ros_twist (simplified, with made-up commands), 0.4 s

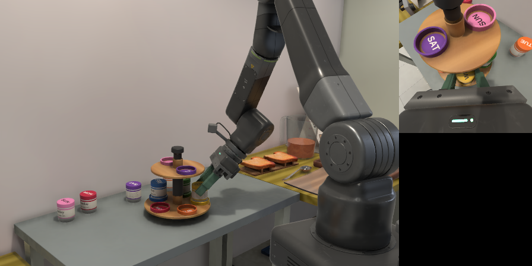R 481 141 862, 22 63 -74, 94 -34 -1, 41. Camera -567 652 1309, 87 -42 -24, -43 -90 1

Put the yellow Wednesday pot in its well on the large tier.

twist: {linear: {x: 0.059, y: -0.002, z: -0.001}, angular: {x: 0.00, y: 0.00, z: 0.66}}
gripper: {position: 0.037}
